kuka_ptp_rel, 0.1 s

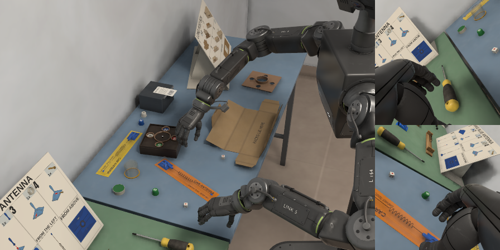R joints 60 50 -81 103 57 -37 15, 531 -122 904, 8 8 -99, 71 70 11, 40, tips 12 13 104, 18 66 105, 3 65 105, -11 66 102, -23 68 92. L joints 20 70 -48 125 23 -45 52, 455 246 907, 16 -4 -99, -95 26 -17, 62, tips 12 -2 104, 18 -77 105, 3 -77 105, -11 -77 102, -23 -78 90. Torso joints 780. Base. Camera 502 1156 1920, 2 -80 -60, -100 -1 -3

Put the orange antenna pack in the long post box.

R: PTP_REL {A1 0.03, A2 -2.16, A3 -0.41, A4 -2.63, A5 0.94, A6 0.45, A7 -1.45}
R: GRIP(45.9)
R: SET_thumb({thumb_x 0.0, thumb_y -1.5, thumb_z 0.0})
R: SET_index({index_x 0.0, index_y 1.5, index_z 0.0})
R: SET_middle({middle_x 0.0, middle_y 1.2, middle_z 0.0})
R: SET_ring({ring_x 0.0, ring_y 1.5, ring_z 0.0})
R: SET_little({little_x 0.0, little_y 1.6, little_z 0.0})
L: GRIP(62.6)
